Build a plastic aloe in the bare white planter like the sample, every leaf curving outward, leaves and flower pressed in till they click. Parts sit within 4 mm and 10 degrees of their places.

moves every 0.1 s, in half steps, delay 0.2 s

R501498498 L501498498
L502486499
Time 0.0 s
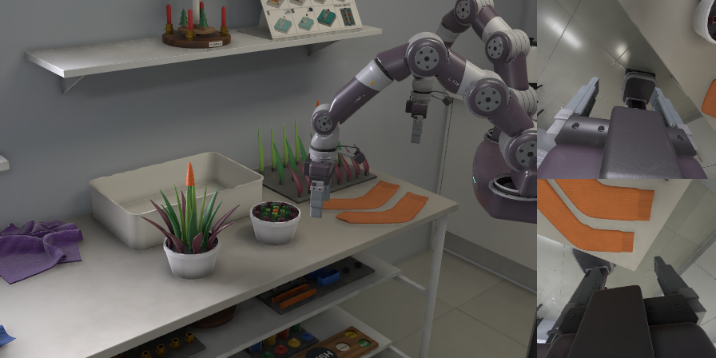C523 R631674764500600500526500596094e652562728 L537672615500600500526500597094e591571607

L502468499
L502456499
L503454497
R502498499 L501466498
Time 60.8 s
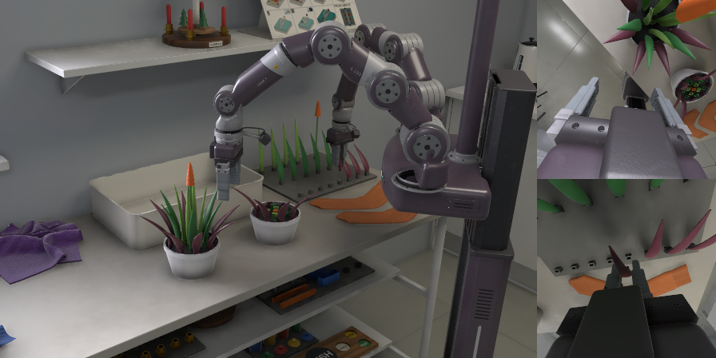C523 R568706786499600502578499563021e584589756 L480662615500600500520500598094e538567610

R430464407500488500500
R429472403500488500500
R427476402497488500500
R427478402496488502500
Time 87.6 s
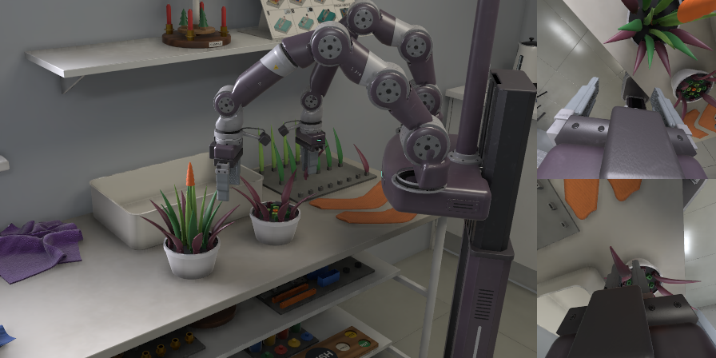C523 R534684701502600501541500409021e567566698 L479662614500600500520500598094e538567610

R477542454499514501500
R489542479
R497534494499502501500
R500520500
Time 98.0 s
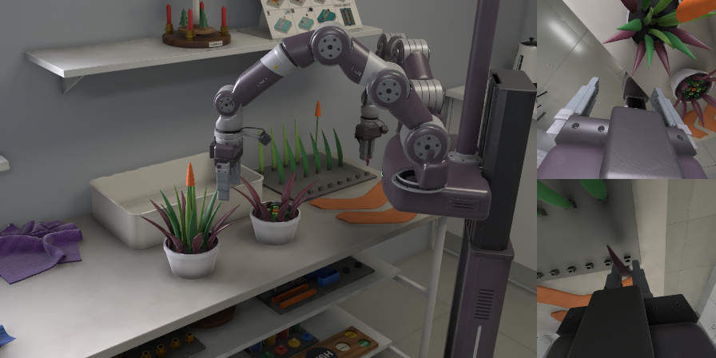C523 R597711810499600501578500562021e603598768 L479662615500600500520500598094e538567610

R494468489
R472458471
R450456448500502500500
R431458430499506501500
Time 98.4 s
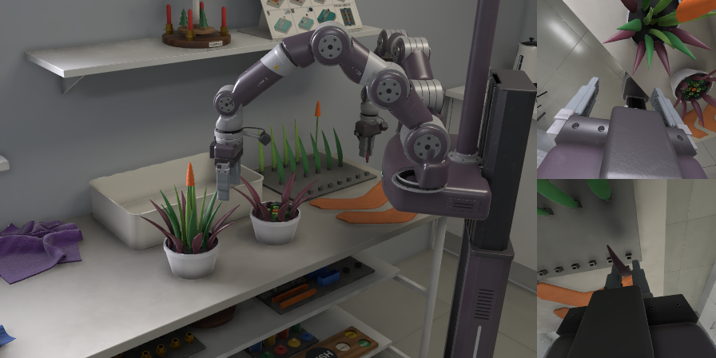C523 R596707808499600502578500562021e603595766 L480662615500600500520500598094e538567610

R421464421499510501500
R418470418499510501500
R417476416499510501500
R418478415497510503500
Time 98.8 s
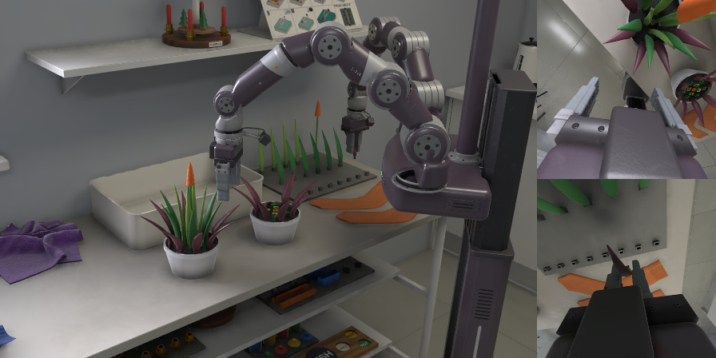C523 R580698794500600502581499558021e594584758 L479662615500600500520500598094e538567610

R418480412497510503500
R421480412499510501500
R421480409497510500500
R422480408496510502500
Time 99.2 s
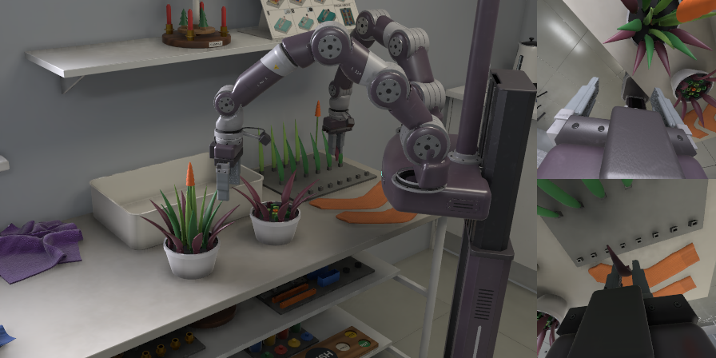C523 R562694776499600502585500552021e583577747 L479662615500600500520500598094e538567610

R425480408497510503500
R428480405499510501500
R426480403499510501500
R429480403497512503500
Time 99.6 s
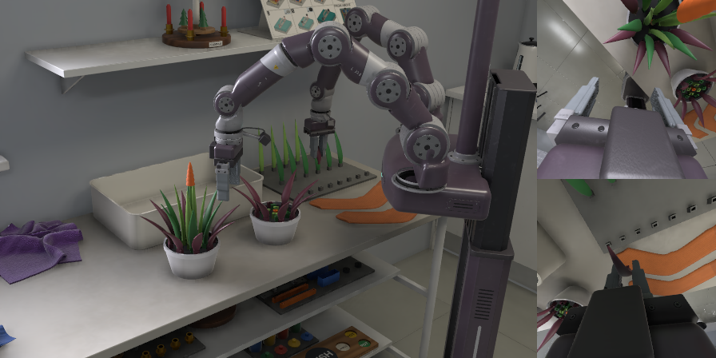C523 R543689754499600502590500544021e571573730 L479662615500600500520500598094e538567610

R432480400497512503500
R434480400499510501500
R434482400497510500500
R434484400496510502500
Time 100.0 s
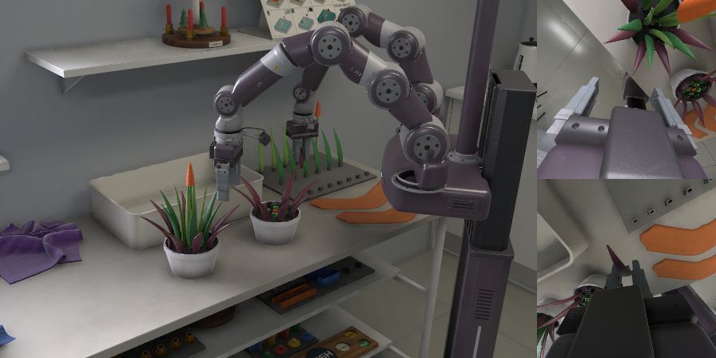C523 R528685733499600502593500537021e564571717 L479662615500600500520500598094e538567610

R436490399497510503500
R439500402499508501500
R442510407499508501500
R455528431
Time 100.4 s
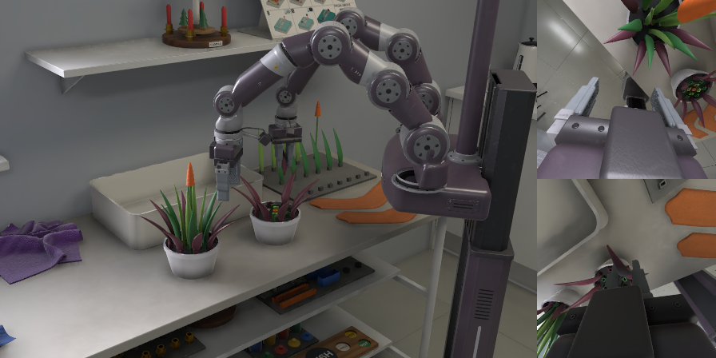C523 R514684712499600502595500530021e558573704 L479662614500600500520500598094e538567610

R473542458
R488542481
R497534494
R503518500
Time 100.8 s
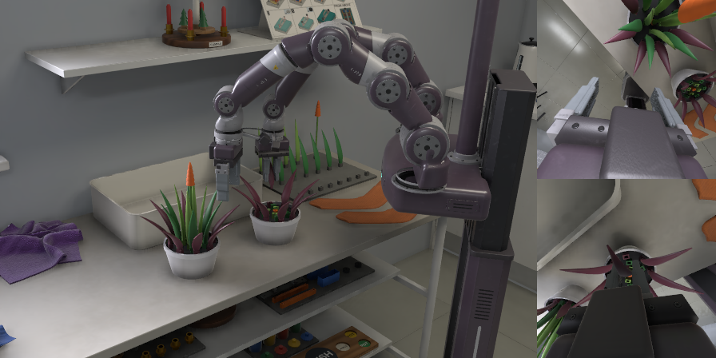C523 R506691701499600501596501528022e551581698 L479662614500600500520500598094e538567610

R503506500
hold
hold
hold
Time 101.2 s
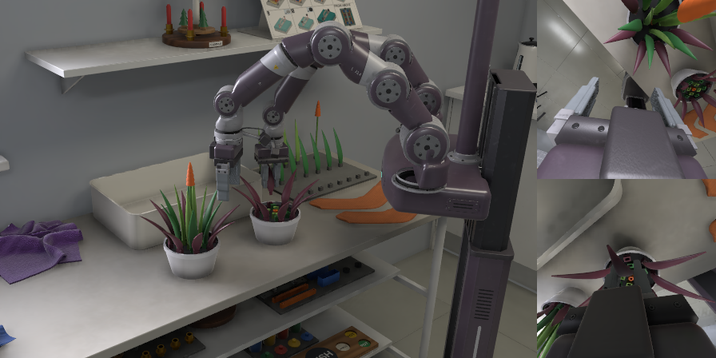C523 R506694701498600501596501528026e550582698 L479662614500600500520500598094e538567610

hold
hold
R503498503
hold
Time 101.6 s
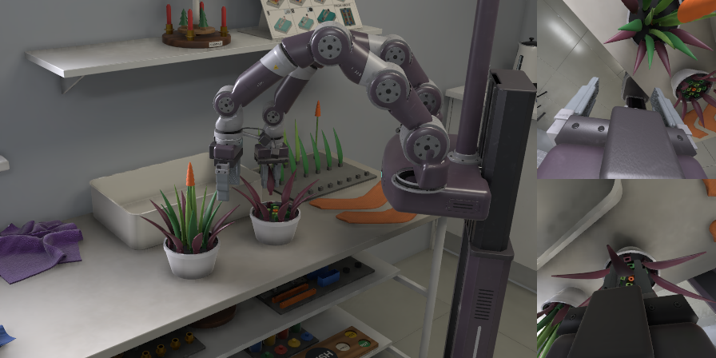C523 R506694701498600501596501528027e550582698 L479662614500600500520500598094e538567610

hold
hold
R501508501500502500500
R500518503
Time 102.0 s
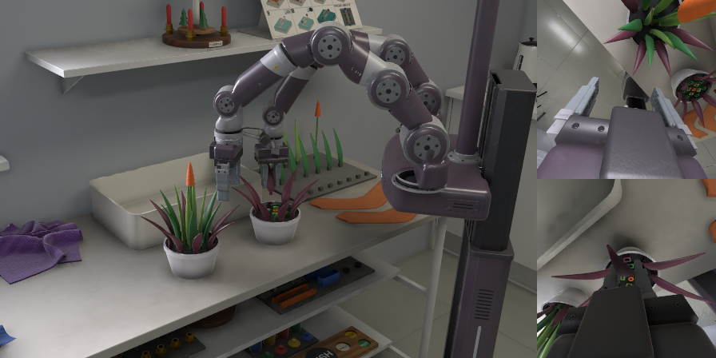C523 R506694701498600501596501528028e550582699 L479662614500600500520500598094e538567610

R500522503
R503522503
R501518501500500500500
R501512501
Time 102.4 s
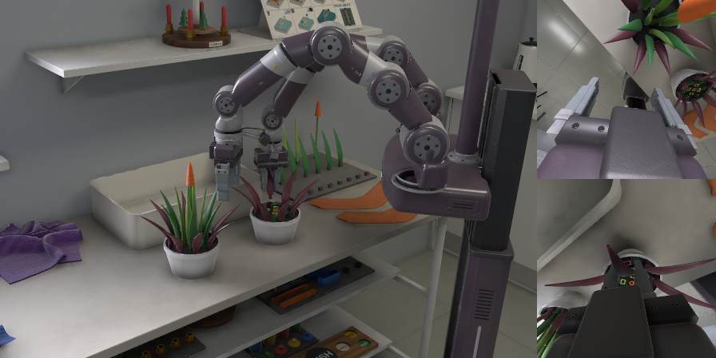C523 R506699702499600501596501527028e549586699 L479662614500600500520500598094e538567610

R503510500
R503508500
R503506500
R503504500
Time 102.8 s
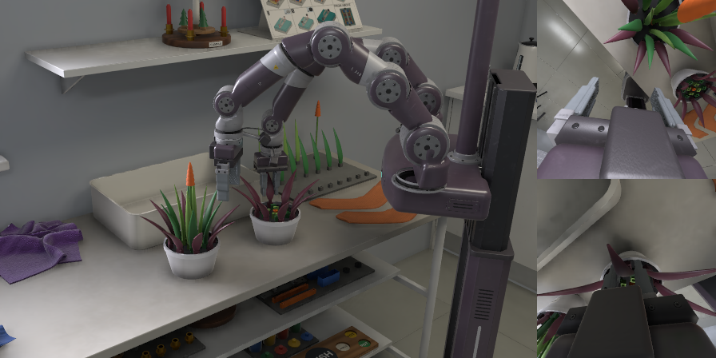C523 R506701702499600501596501527028e547588699 L479662614500600500520500598094e538567610

R503502500
hold
hold
R503506500
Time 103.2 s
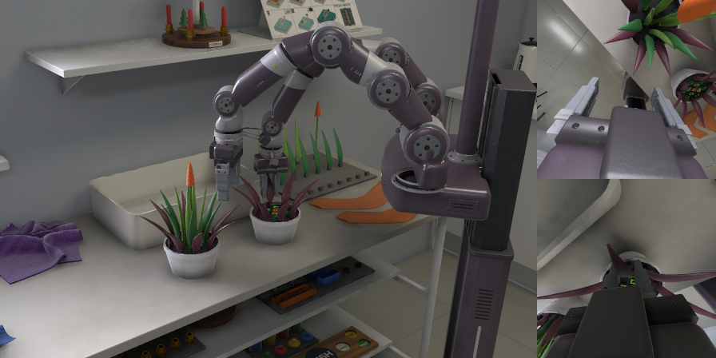C523 R506702702499600501596501527028e547589699 L479662614500600500520500598094e538567610

R503512500
R503514500
R503516500
hold
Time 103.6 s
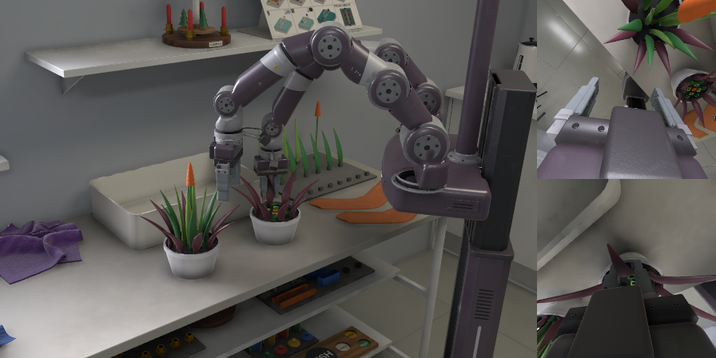C523 R506704702499600501596501527028e547590699 L480662614500600500520500598094e538567610

hold
hold
R504508501
R504500501497500500510
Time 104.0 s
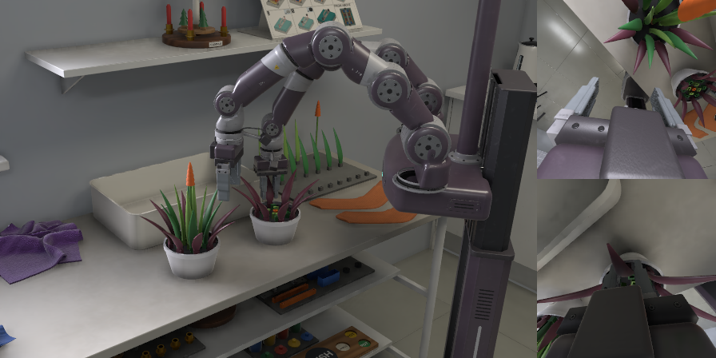C523 R506704702499600502596501527028e546590699 L480662614500600500520500598094e538567610

R503498500497500500509
hold
R503496500
R503494500
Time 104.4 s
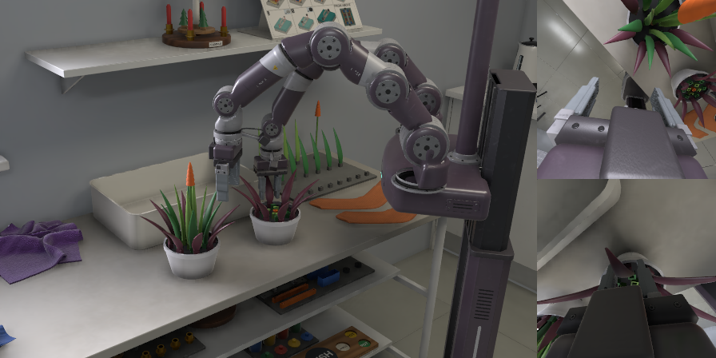C523 R506704702499600501596501527037e547590699 L479662614500600500520500598094e538567610

R503482500
R503464503
R506434511503496500500
R509410525504492501500
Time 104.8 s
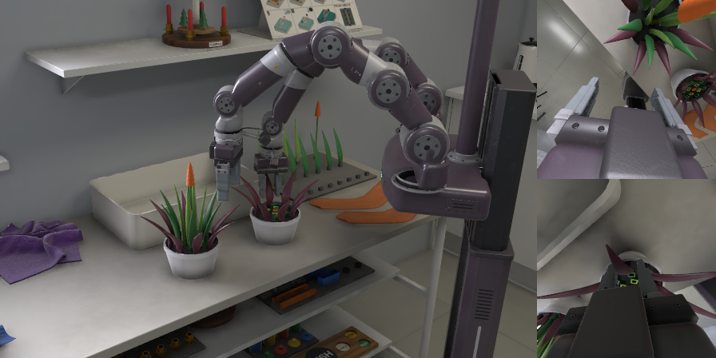C523 R506700702498600501596501527037e548587699 L479662614500600500520500598094e538567610

R522416553506488500500
R531432581507486501500
R536458605507484501500
R538480618510482501500
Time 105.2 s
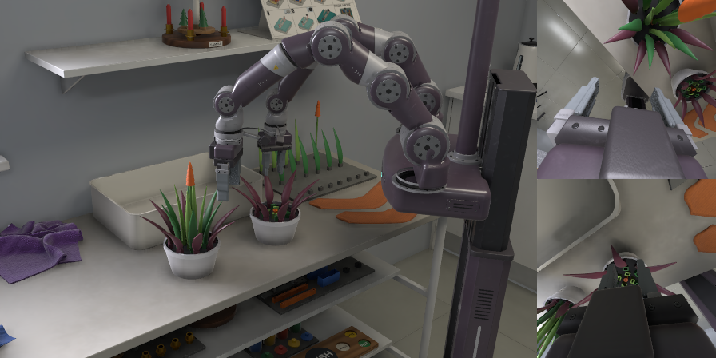C523 R510683713497600504594502535037e557574704 L480662614500600500520500598094e538567610

R537492622510482501500
R534494625509482503500
R528494628510482504500
R524494627510482504500
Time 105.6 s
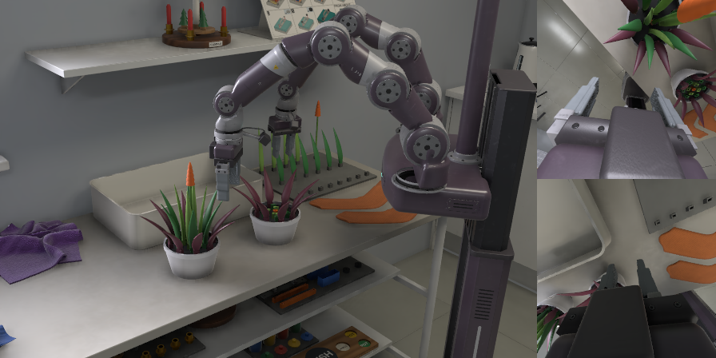C523 R518680739494599509588501547037e563571717 L479662614500600500520500598094e538567610

R517498628510482504500
R511504626510484504500
R505520609509486503500
R500534585506490503500
